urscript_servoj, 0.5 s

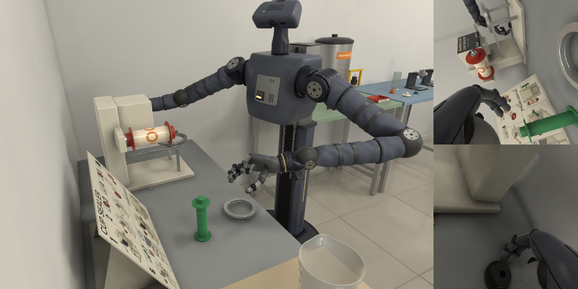R joints 46 47 -25 41 80 -64 -57, 615 -526 23, 0 0 -100, 88 47 0, 47, tips 15 16 124, 24 78 125, 6 78 125, -10 40 66, -22 39 59. L joints -10 67 -13 126 69 -8 -82, 499 240 156, 94 -3 -35, -2 99 -12, 58, tips 15 -10 124, 24 -83 125, 7 -83 125, -10 -40 66, -21 -39 59. Torso joints 655. Base. Camera 1046 812 634, -57 -72 -40, -77 63 -2
servoj([0.8064, 0.8249, -0.4318, 0.7228, 1.4020, -1.1209, -1.0018]) # right
rq_move(130) # right
set_thumb([0.015, 0.016, 0.124]) # right
set_index([0.024, 0.078, 0.125]) # right
set_middle([0.006, 0.078, 0.125]) # right
set_ring([-0.010, 0.040, 0.066]) # right
set_little([-0.022, 0.039, 0.059]) # right
servoj([-0.1727, 1.1693, -0.2303, 2.1974, 1.1966, -0.1342, -1.4392]) # left
rq_move(100) # left
set_thumb([0.015, -0.010, 0.124]) # left
set_index([0.024, -0.083, 0.125]) # left
set_middle([0.007, -0.083, 0.125]) # left
set_ring([-0.010, -0.040, 0.066]) # left
set_little([-0.021, -0.039, 0.059]) # left
set_torso([0.655])
set_base([0.000, 0.000, 0.0000])

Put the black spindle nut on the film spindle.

servoj([0.8059, 0.8180, -0.4300, 0.7083, 1.4024, -1.1135, -1.0151]) # right
rq_move(154) # right
set_thumb([0.015, 0.021, 0.124]) # right
set_index([0.024, 0.073, 0.125]) # right
set_middle([0.006, 0.074, 0.125]) # right
rq_move(99) # left
set_ring([-0.010, -0.040, 0.065]) # left
set_little([-0.022, -0.039, 0.060]) # left
set_base([0.000, 0.000, -0.0001])
